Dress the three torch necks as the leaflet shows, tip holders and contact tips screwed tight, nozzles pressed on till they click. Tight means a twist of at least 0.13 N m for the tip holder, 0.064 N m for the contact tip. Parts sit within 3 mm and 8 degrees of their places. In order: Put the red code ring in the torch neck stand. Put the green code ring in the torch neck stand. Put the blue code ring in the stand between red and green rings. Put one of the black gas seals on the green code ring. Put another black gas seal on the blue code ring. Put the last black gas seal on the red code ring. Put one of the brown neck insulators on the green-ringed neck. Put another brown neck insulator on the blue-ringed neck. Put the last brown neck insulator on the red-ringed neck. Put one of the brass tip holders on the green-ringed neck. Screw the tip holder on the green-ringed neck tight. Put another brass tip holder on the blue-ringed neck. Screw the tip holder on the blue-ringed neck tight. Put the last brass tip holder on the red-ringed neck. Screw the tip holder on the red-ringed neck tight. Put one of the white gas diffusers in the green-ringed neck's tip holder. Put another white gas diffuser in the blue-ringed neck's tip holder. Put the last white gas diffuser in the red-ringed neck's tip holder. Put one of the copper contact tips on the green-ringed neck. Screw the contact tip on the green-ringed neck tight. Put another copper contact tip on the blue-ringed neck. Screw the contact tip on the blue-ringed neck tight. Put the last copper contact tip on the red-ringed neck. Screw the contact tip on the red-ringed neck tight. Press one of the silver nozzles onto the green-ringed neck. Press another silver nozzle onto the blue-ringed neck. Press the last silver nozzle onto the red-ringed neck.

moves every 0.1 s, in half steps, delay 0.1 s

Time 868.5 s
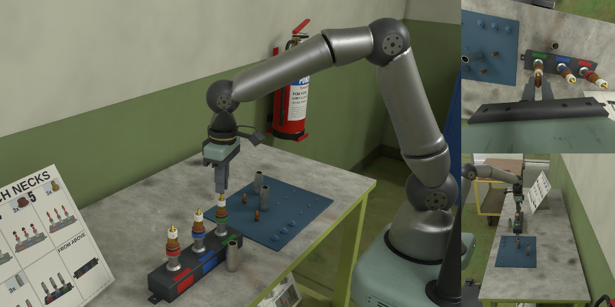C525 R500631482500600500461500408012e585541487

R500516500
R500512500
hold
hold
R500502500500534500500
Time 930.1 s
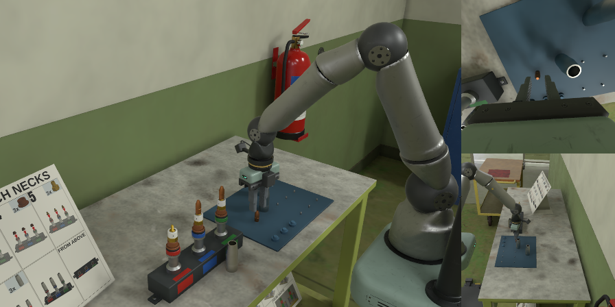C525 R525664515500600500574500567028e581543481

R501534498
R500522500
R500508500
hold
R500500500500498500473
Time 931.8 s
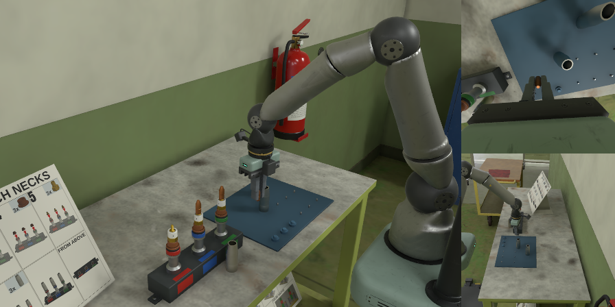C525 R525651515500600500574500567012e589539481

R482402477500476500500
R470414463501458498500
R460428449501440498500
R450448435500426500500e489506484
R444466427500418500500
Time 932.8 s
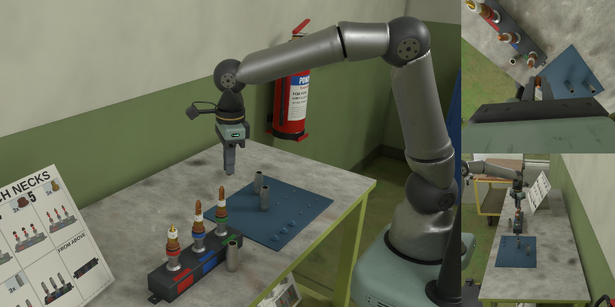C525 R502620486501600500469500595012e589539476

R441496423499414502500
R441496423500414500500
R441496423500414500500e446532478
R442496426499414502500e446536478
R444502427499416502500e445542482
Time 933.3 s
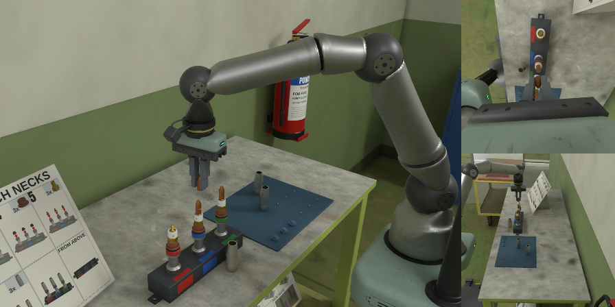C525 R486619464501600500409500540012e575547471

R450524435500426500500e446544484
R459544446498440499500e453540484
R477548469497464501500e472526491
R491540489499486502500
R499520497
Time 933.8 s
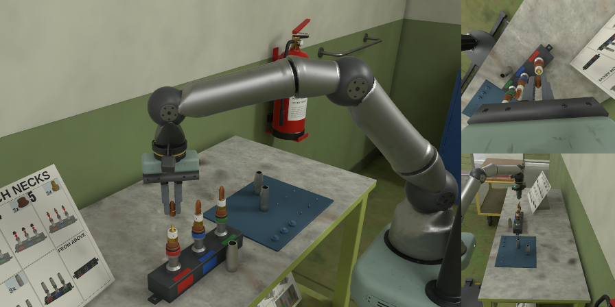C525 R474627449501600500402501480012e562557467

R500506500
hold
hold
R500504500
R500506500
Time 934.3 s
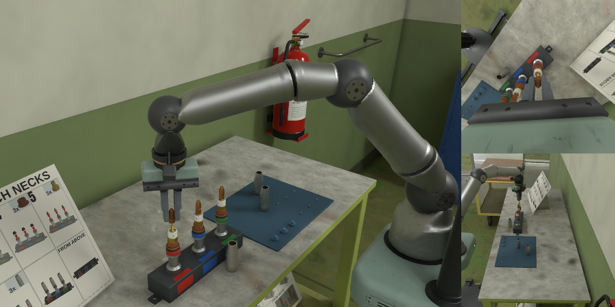C525 R474629449500600500402500479012e562558467

R500510500
R502514501
R501516503
R499514502
R500510500
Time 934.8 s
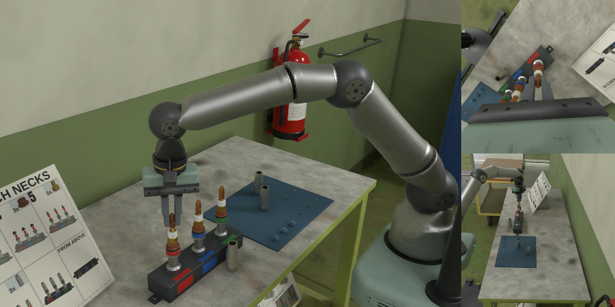C525 R474633449500600500402500479012e562558467

R500504500
hold
hold
R500502500500532500500
R500502500500566500500
R500502500500588500500
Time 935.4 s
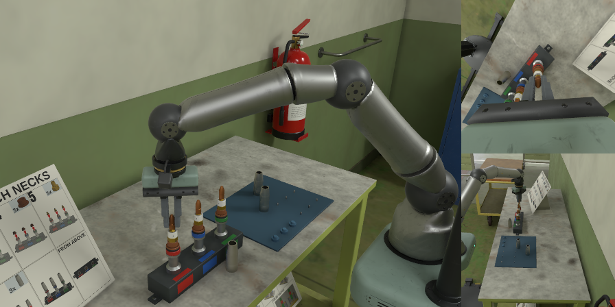C525 R474633449500600500400500496012e562558466

R500502500500600500500
R500502500500606500500
R500502500500608500500e503504473
R500502500500608500500
R500502500500608500500
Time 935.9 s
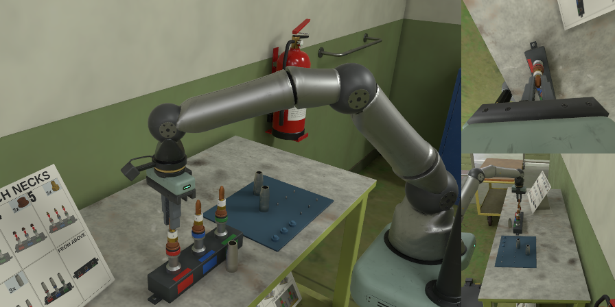C525 R474633449500600500441500581012e562559461

R500502500500606500500
R500502500500606500500
R500502500500606500500e503508473
R500502500500606500500
R500502500500608500500
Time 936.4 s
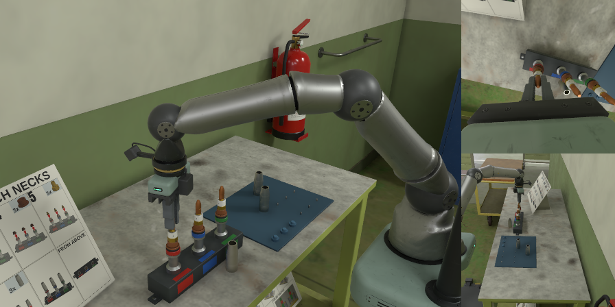C525 R474633449500600500539500592012e563560454

R500502500500608500500
R500502500500608500500
R500502500500608500500e503512472
R500502500500606500500
R500502500500606500500
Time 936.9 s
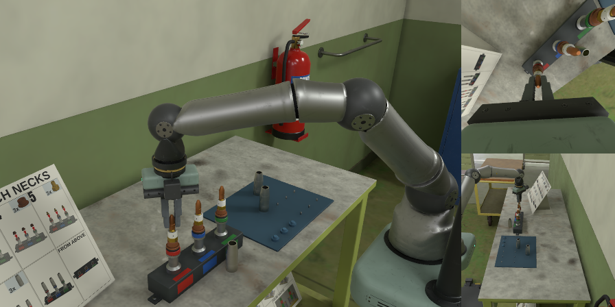C525 R474633449500600500599500513012e564563448

R500502500500606500500
R500502500502606501500
R500502500502594501500
R500500500500576500500e500514481
R500500500500542500500
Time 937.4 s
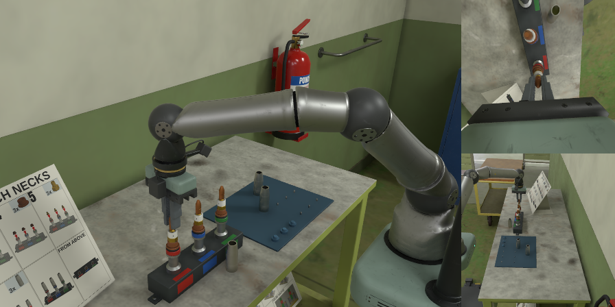C525 R474633449500600500568500427012e564566442

R500500500500514500500
R500500500500502500500
hold
R500500500500500500510
R500500500500500500509
hold
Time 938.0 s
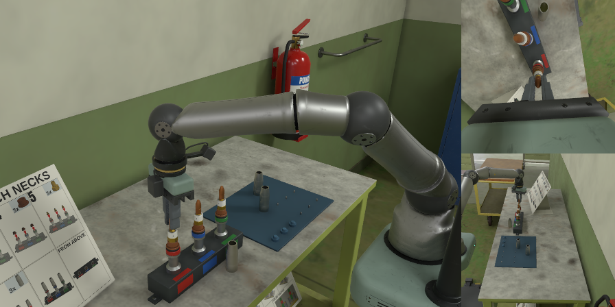C525 R474633449500600500558500418022e564567441

hold
R500502500500494500500
R500500500500468500500
R499500502500438500500
R499500502500414500500
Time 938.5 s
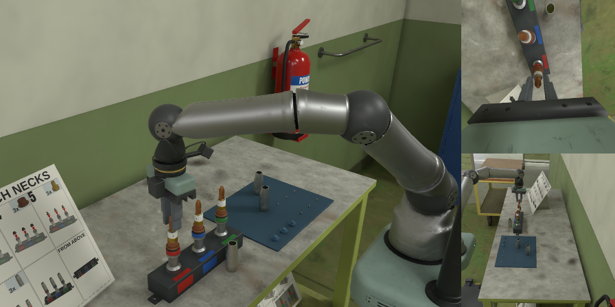C525 R474634449500600500571500430021e564567441

R500500500500402500500
R500498500500396500500e501490517
R500498500500394500500
R498500499500396500500
R500500500500396500500
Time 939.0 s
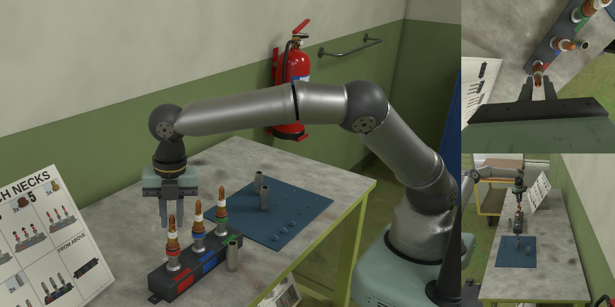C525 R474633449500600500598500519021e564563447

R500500500500394500500
R500498500500394500500
R500500500500396500500
R500500500500396500500e497494516
R500500500500394500500
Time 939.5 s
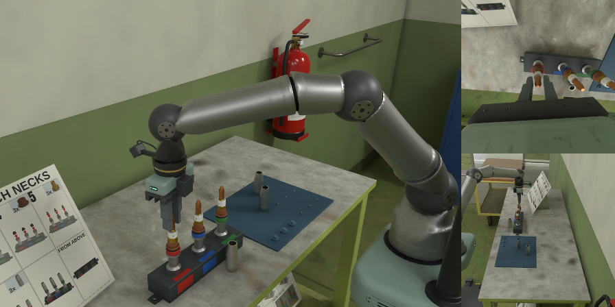C525 R474633449500600500536500593021e563561454

R501500498500394500500
R500500500500396500500
R500500500500396500500
R500500500500394500500
R500498500500396500500
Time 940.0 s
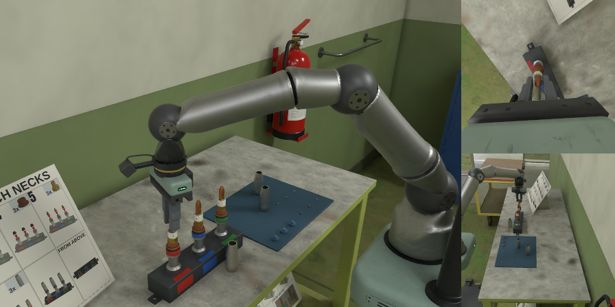C525 R474633449500600500440500580021e563559460

R500500500500408500500e496500511
R500500500500426500500
R501500498500454500500
R499500502500480500479
R500500500500494500500
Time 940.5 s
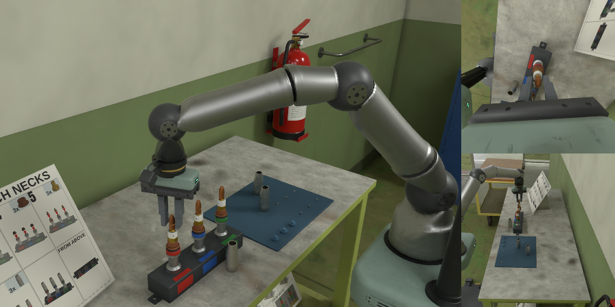C525 R474633449500600500403500525021e562559464

hold
R500500500
R500500500500506500500
R500500500500532500500
R500500500500562500500
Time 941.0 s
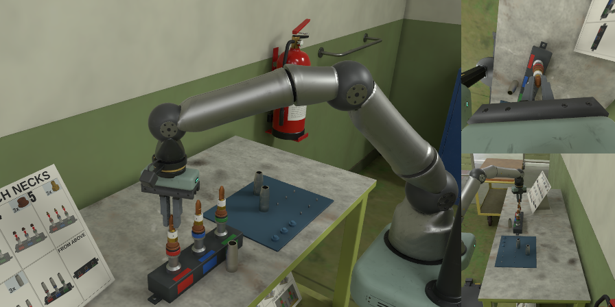C525 R474633449500600500404500528012e562559464

R500500500500586500500
R500500500500602500500
R500500500500606500500
R500500500500606500500
R500500500500608500500e503506472
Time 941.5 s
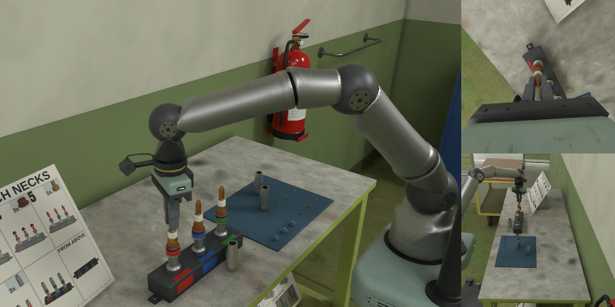C525 R474633449500600500462500592012e563559460

R500500500500608500500
R500500500500606500500
R500500500500606500500
R500500500500608500500
R500500500500608500500
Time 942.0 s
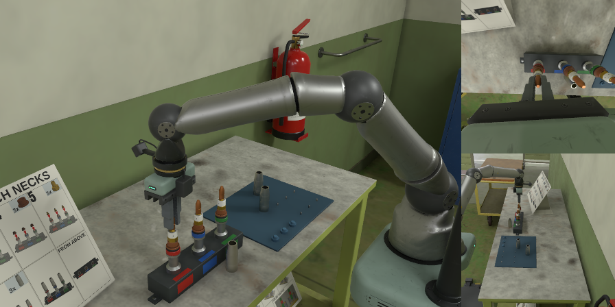C525 R474633449500600500560500580012e564561453

R500500500500608500500e501512473
R500500500500608500500
R500500500500606500500
R500500500500606500500
R500502500500608500500e500516475
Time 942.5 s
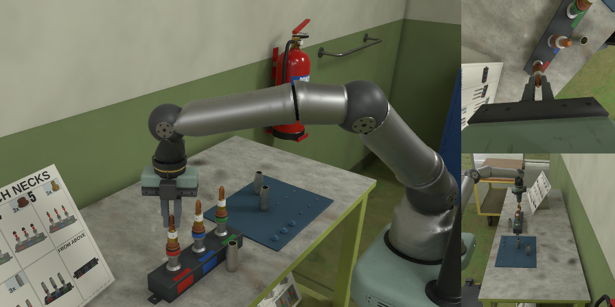C525 R474633449500600500599500489012e564564447

R500500500500606500500
R500500500500592500500
R500500500500574500500
R500500500500544500500
hold
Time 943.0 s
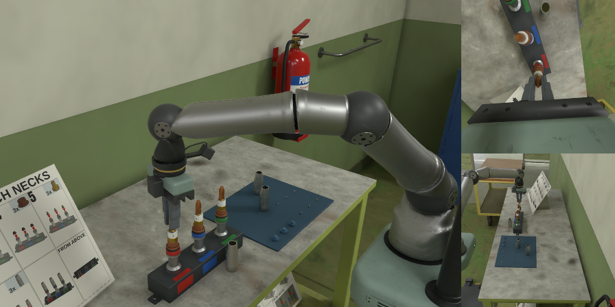C525 R474633449500600500557500418012e564567441

R500500500500502500500
hold
R500500500500500500510
R500500500500500500509
hold
hold
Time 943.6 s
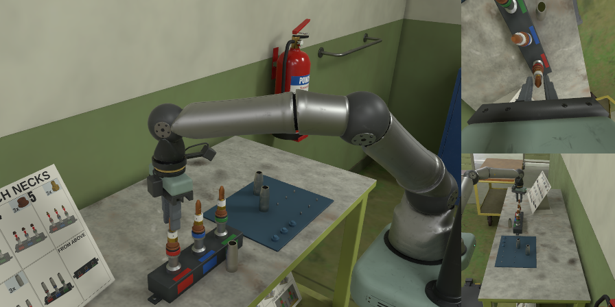C525 R474633449500600500555500416021e564567441

R500500500500494500500
R500500500500468500500
R500500500500438500500
R499500502500414500500e500490513
R499500502500400500500
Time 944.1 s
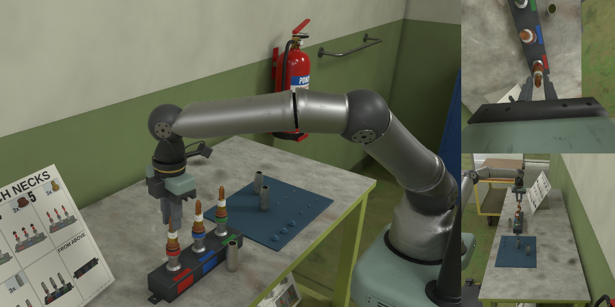C525 R474634449500600500574500433021e564566443

R500500500500394500500
R502500501500394500500
R500500500500394500500
R500500500500394500500
R500500500500394500500e498494518
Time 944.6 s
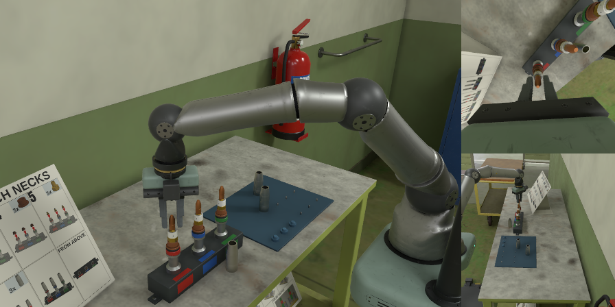C525 R474634449500600500597500526021e564563448

R500498500500394500500
R500500500500394500500
R500500500500394500500
R500500500501394498500
R500500500501394498500
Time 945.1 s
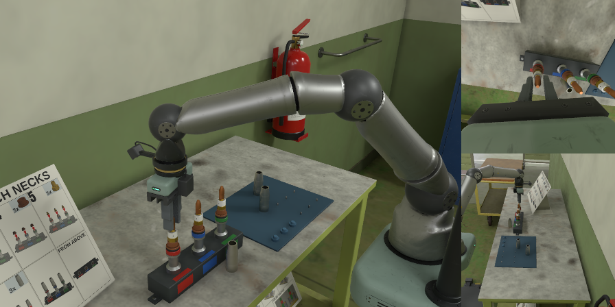C525 R474634449500600500528500596021e563560455

R500500500500394500500e499494516
R500500500500394500500
R500500500500394500500
R499500502500396500500
R500500500500408500500
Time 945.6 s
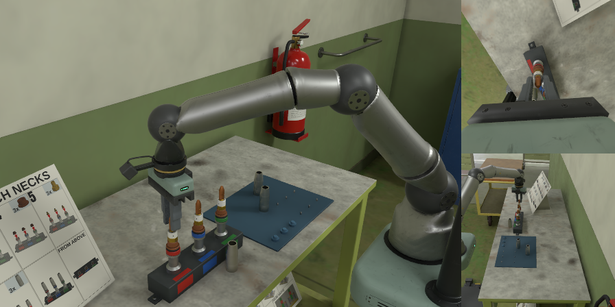C525 R474634449500600500432500574021e562559461

R501500498500424500500
R500500500500452500500
R500500500500480500479
hold
hold
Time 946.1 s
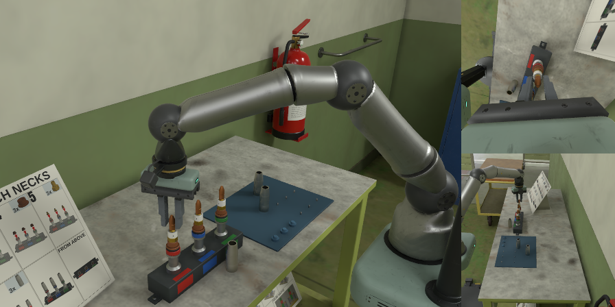C525 R474634449500600500403500524013e562558465

hold
R500500500500506500500
R500500500500532500500
R500500500500562500500e503502480
R500500500500586500500
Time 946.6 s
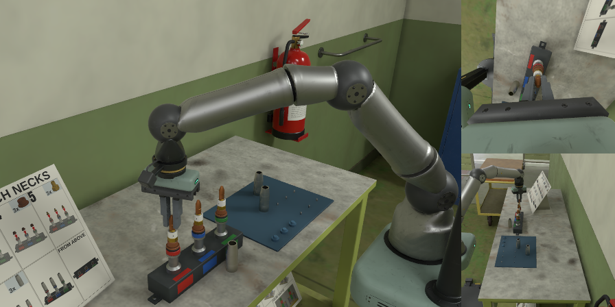C525 R474634449500600500406500534012e562558464

R500500500500600500500
R500500500500606500500
R500500500500608500500
R500500500500608500500
R500500500500608500500e504508474
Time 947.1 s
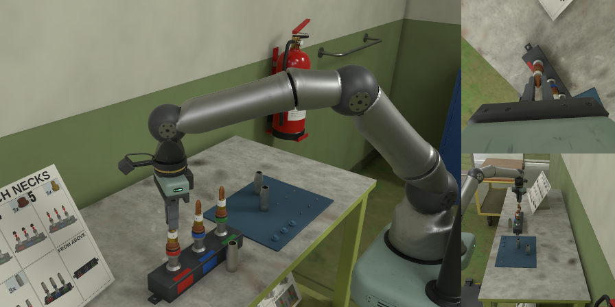C525 R474634449500600500472500596012e563559458

R500500500500606500500
R500500500500606500500
R500500500500608500500
R499500502500608500500
R499500502500608500500e503510472
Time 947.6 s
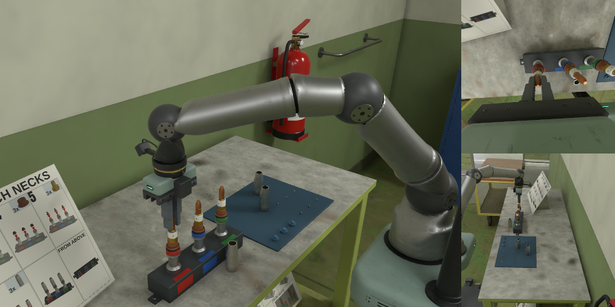C525 R474634449500600500568500573012e563561452

R499500502502606501500
R500500500502606501500
R499500502500608500500
R499500502500608500500
R499500502502604501500
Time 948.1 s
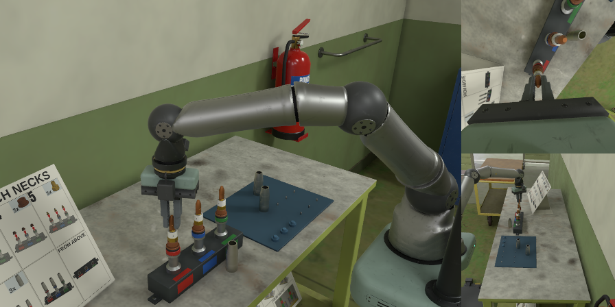C525 R474634449500600500598500478012e564564445

R500500500502592501500
R500500500500576500500e501514479
R500500500500544500500
hold
R500500500500502500500
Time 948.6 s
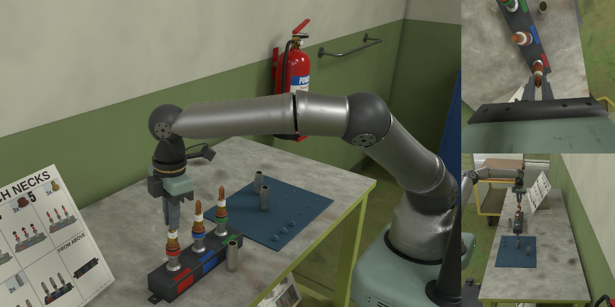C525 R474634449500600500555500417012e564567440

hold
hold
R502500501500500500510
R502500501500500500509
R500500500
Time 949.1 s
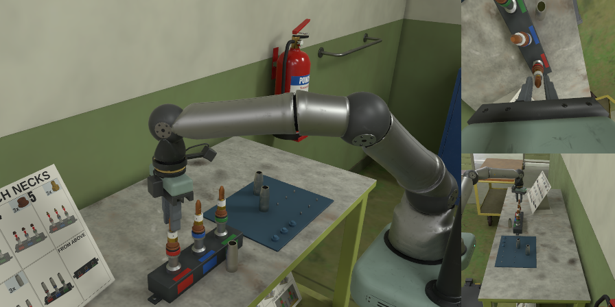C525 R474634449500600500555500416022e564567440

hold
R500500500500494500500
R500500500500468500500
R499500502500438500500
R500500500500414500500
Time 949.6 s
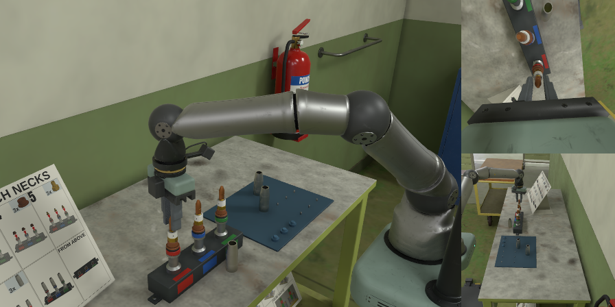C525 R474634449500600500568500427021e564567441

R500500500500400500500
R500500500500394500500
R499500502500394500500e498492518
R500498500500394500500
R501500498500394500500
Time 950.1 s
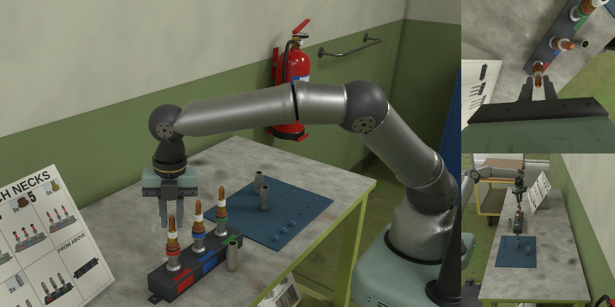C525 R474634449500600500599500515021e564563447

R500500500500394500500
R500500500500394500500
R500500500500394500500
R500500500500394500500
R500500500500394500500e497494516
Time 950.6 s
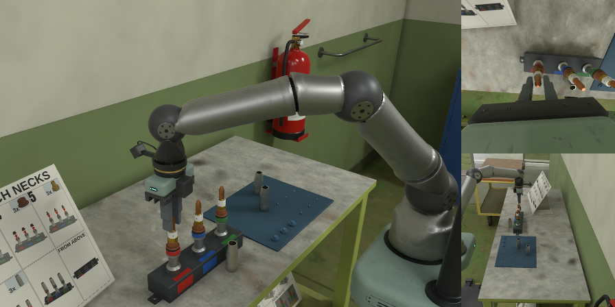C525 R474634449500600500538500593021e563561454

R500500500500394500500
R500500500500394500500
R499500502500394500500
R500500500500394500500
R500498500500396500500
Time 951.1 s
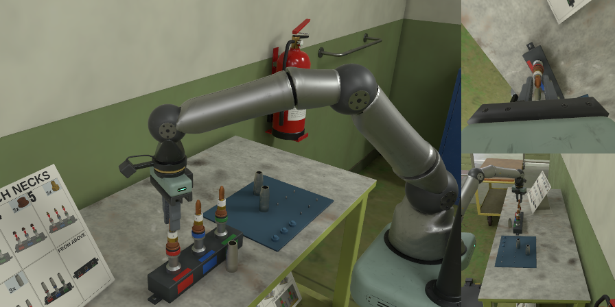C525 R474634449500600500440500580021e562559460

R500500500500408500500
R500500500500424500500e499500508
R500500500500452500500
R501500498500480500479
hold
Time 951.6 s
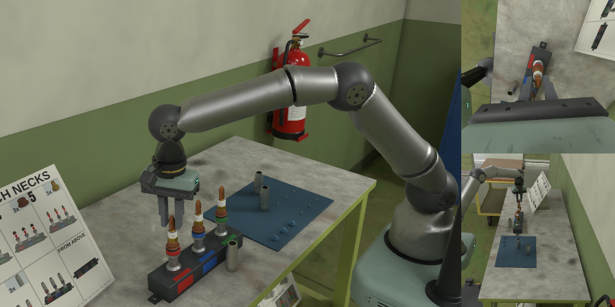C525 R474634449500600500403500524021e562559464

hold
R500500500500500500500
hold
hold
hold
hold
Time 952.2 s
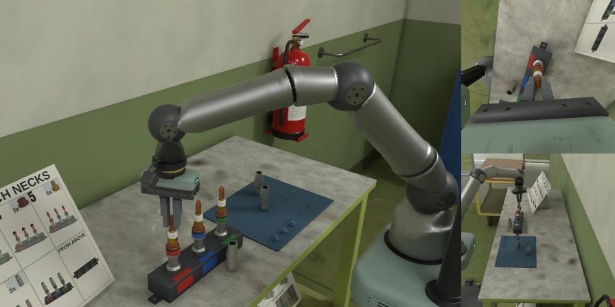C525 R474634449500600500403500523012e562559464

R500500500500506500500
R500500500500532500500
R500500500500562500500
R500500500500586500500
R500500500500600500500
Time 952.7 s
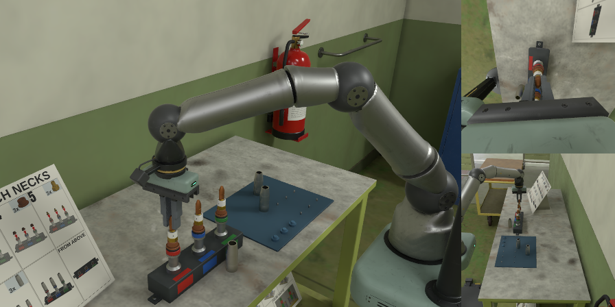C525 R474634449500600500416500554012e562559462

R500500500500606500500
R500500500500608500500
R500500500500608500500e505506472
R500500500500608500500
R500500500500608500500
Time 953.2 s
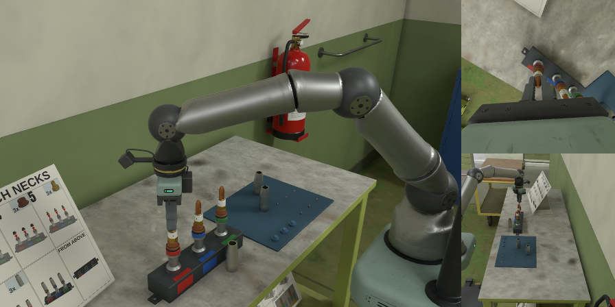C525 R474634449500600500503500600012e563560457

R500500500500606500500
R500500500500606500500
R500500500500608500500
R500500500500608500500e503512472
R500500500500606500500
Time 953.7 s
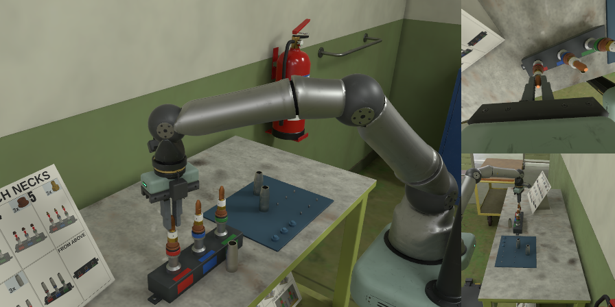C525 R474634449500600500588500548012e564562451

R500500500500606500500
R500500500500608500500
R500500500500608500500
R500500500500604500500
R500500500500592500500e500516475
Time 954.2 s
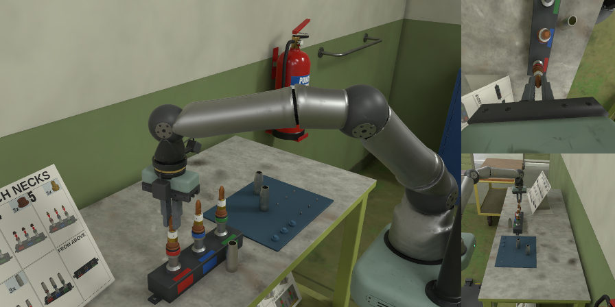C525 R474634449500600500586500449012e564565444

R500500500500576500500
R500500500500544500500
R500500500500514500500
hold
hold
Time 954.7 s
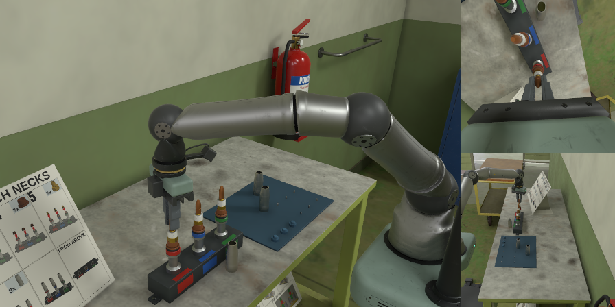C525 R474634449500600500555500416012e564568440

R500500500500500500510
R500500500500500500509
hold
hold
R500500500500482500500
R500500500500452500500
